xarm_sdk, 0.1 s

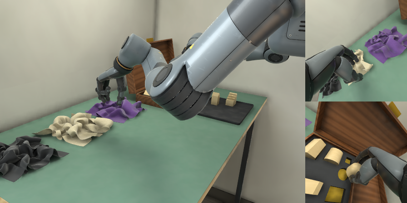R 613 -442 880, -1 -1 -100, 97 -23 -1, 39, tips 17 18 124, 26 73 125, 6 75 125, -14 42 57. L 607 70 908, 1 -2 -100, -100 -1 -1, 40, tips 17 -18 124, 26 -75 124, 6 -75 125, -13 -40 66. Base. Camera 43 745 1224, 48 -81 -34, -85 -52 4
right.set_servo_cartesian([612.9, -442.4, 880.0, -179.6, 0.7, 76.9])
right.set_gripper_position(349)
right.move_thumb(16.9, 18.3, 123.5)
right.move_index(25.9, 73.3, 124.7)
right.move_middle(5.6, 75.0, 124.6)
right.move_ring(-13.5, 42.5, 56.6)
left.set_servo_cartesian([606.6, 69.8, 908.5, -179.6, -1.0, -89.2])
left.set_gripper_position(356)
left.move_thumb(16.6, -18.3, 123.7)
left.move_index(26.1, -74.7, 124.4)
left.move_middle(5.6, -75.3, 125.1)
left.move_ring(-13.1, -40.1, 66.5)
base.move(0.0, 0.0, 0.0)

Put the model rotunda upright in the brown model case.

right.set_servo_cartesian([612.9, -441.6, 862.2, -179.9, 0.6, 76.8])
right.set_gripper_position(217)
right.move_thumb(17.3, 31.5, 121.0)
right.move_index(25.9, 67.9, 123.8)
right.move_middle(5.6, 67.0, 122.3)
right.move_ring(-13.3, 42.1, 56.8)
left.set_servo_cartesian([606.1, 69.7, 908.9, -179.6, -1.0, -89.2])
left.set_gripper_position(361)
left.move_thumb(16.5, -18.4, 123.7)
left.move_index(26.0, -74.8, 124.4)
left.move_middle(5.6, -75.4, 125.1)
left.move_ring(-13.2, -40.4, 66.5)
